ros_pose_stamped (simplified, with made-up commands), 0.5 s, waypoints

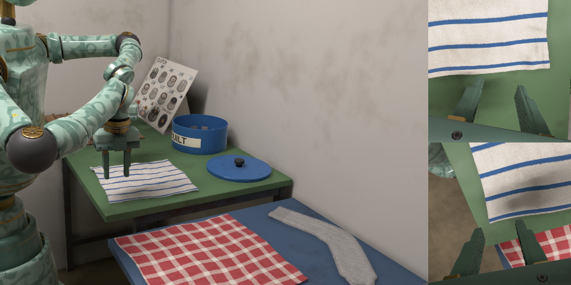R 410 -211 83, 0 0 -100, 94 35 0, 42. L 390 30 91, 0 0 -100, -100 -3 0, 42. Base. Camera 541 -1266 537, 11 94 -32, 99 -9 7
right_pose: {position: {x: 0.4101, y: -0.2109, z: 0.0833}, orientation: {x: -0.571, y: -0.821, z: 0.000, w: 0.002}}
right_gripper: {position: 0.0415}
left_pose: {position: {x: 0.3902, y: 0.0302, z: 0.0915}, orientation: {x: -0.719, y: 0.695, z: 0.000, w: 0.003}}
left_gripper: {position: 0.0423}
base: {forward: 0.0000, left: 0.0000, turn_left: 0.000}

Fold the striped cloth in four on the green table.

right_pose: {position: {x: 0.4098, y: -0.2109, z: 0.0838}, orientation: {x: -0.571, y: -0.821, z: 0.000, w: 0.002}}
left_pose: {position: {x: 0.3358, y: -0.0174, z: 0.0791}, orientation: {x: -0.819, y: 0.574, z: 0.001, w: -0.002}}
